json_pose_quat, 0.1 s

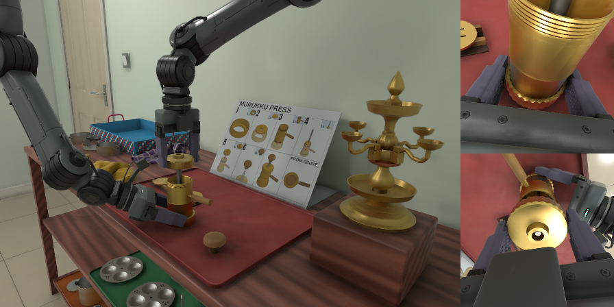R 203 -99 172, 0 0 -100, -92 39 0, 73. L 200 -95 28, 65 -64 -42, -70 -71 0, 73. Base. Camera -364 -581 401, 83 49 -28, 51 -86 1
{"right": {"position": [0.203, -0.099, 0.172], "rotation": [0.002, 0.551, -0.834, 0.000], "gripper": 0.073}, "left": {"position": [0.200, -0.095, 0.028], "rotation": [0.205, 0.779, -0.319, 0.499], "gripper": 0.073}, "base": [0.000, 0.000, 0.000]}

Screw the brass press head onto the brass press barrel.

{"right": {"position": [0.203, -0.100, 0.167], "gripper": 0.062}, "left": {"position": [0.200, -0.097, 0.028], "rotation": [0.205, 0.779, -0.321, 0.498], "gripper": 0.063}}
